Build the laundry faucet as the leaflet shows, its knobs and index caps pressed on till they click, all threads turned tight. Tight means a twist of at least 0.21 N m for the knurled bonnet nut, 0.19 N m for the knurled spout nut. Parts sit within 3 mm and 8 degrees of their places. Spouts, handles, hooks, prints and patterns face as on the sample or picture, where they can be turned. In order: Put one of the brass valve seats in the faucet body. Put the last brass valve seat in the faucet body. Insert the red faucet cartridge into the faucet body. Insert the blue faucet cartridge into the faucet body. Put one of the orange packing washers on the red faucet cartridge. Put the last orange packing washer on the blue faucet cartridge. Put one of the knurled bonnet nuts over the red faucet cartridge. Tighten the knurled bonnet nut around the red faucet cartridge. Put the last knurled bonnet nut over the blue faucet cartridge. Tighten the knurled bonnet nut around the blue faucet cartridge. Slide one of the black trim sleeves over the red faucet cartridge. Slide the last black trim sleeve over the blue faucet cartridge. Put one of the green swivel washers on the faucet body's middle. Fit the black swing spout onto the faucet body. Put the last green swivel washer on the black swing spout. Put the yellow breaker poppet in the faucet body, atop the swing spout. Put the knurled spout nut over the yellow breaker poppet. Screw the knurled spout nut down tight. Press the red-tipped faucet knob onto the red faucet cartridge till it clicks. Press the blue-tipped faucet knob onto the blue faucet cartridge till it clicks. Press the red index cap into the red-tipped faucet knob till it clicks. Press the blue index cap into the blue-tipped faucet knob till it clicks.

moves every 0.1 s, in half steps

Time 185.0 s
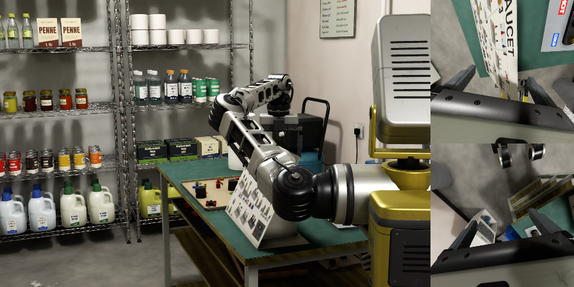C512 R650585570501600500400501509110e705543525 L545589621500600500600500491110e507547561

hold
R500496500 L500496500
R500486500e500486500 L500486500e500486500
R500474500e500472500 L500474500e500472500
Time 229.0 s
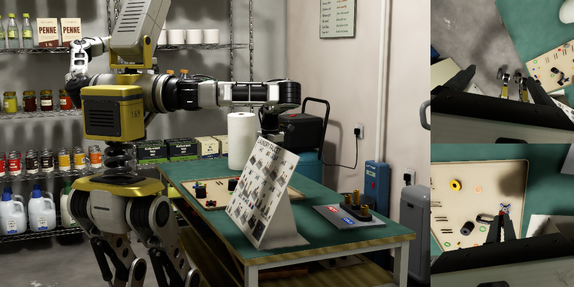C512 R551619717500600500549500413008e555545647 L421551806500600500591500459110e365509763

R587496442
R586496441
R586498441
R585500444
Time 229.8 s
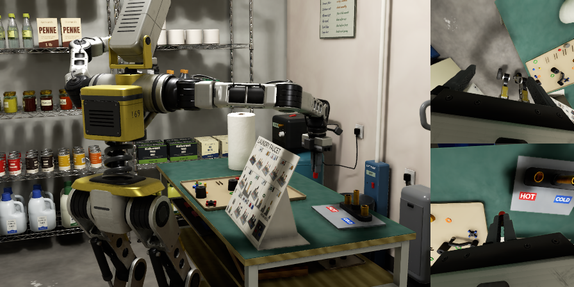C512 R590619692499600500549500413008e553545632 L421551806500600500591500459110e365509763

R585510444e505496511
R583516445
R571522452
R559528462
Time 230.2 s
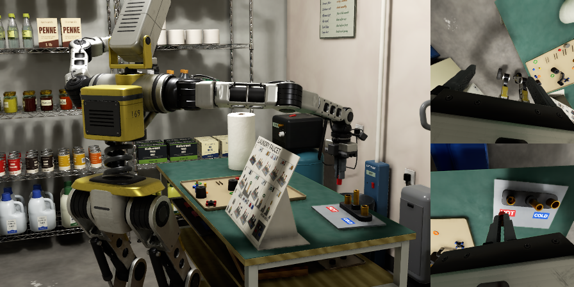C512 R607623680499600500549501413008e554546637 L421551806500600500591500459110e365509763

R538528477
R517526490
R505520497
R499512498499500498500
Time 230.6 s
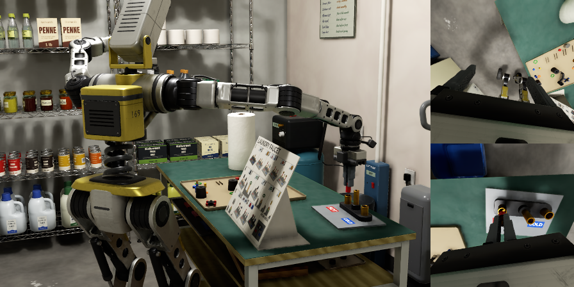C512 R613628677499600500549500413008e555549642 L421551806500600500591500459110e365509763

R498506501
R500504500
hold
hold
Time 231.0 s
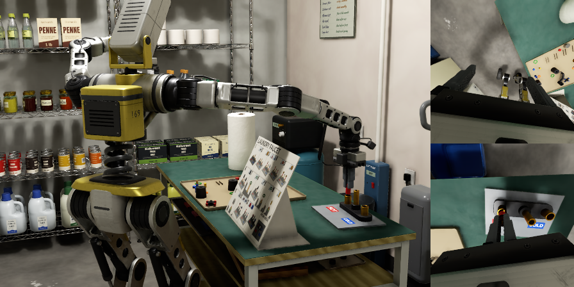C512 R612629677500600500549500413008e555549642 L421551806500600500591500459110e365509763

hold
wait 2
R500508500
R500514500
R500514500
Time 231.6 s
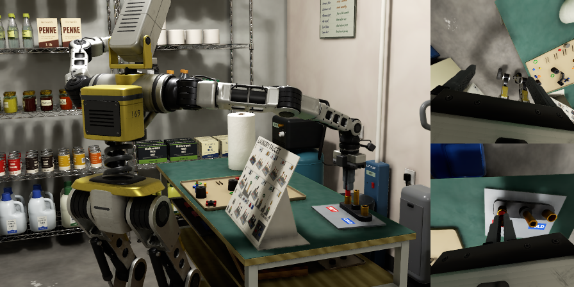C512 R612631677500600500550500413008e555550643 L421551806500600500591500459110e365509763

R502508499
R500508500
R500508500
hold
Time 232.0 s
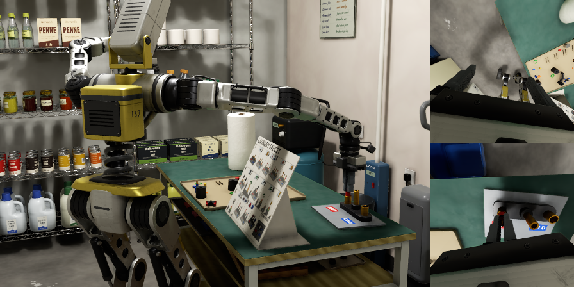C512 R613633677500600500549500413008e555551643 L421551806500600500591500459110e365509763

hold
hold
R500510500
R500520500
R500524500
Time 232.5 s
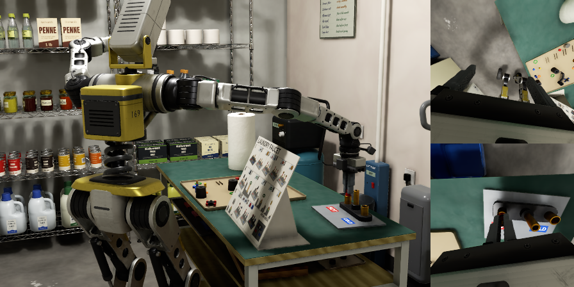C512 R612635677500600500549500413008e554552644 L421551806500600500591500459110e365509763

R500524500
R500524500
R500532500
R500526500
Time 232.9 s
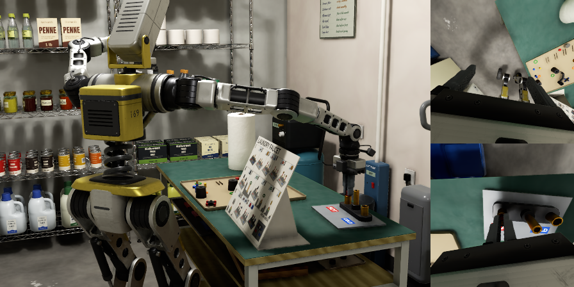C512 R612636677500600500549500413008e554553646 L420551806501600500591500459110e365509763

R500520500
R500512500
R500504500
R500502500
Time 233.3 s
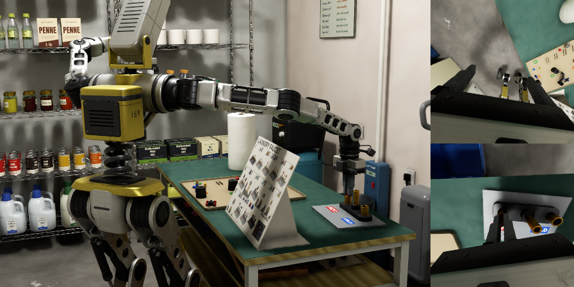C512 R612636677500600500549500413008e554552645 L421551806500600500591500459110e365509763

hold
hold
R500502500502500499514
hold
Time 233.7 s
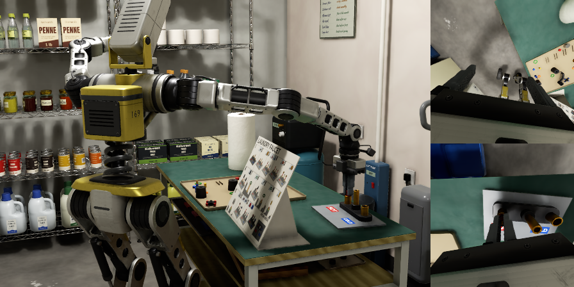C512 R612636677500600500549500413021e554552645 L421551806500600500591500459110e365509763

R500502500500500500500
hold
R500498500
R500486500
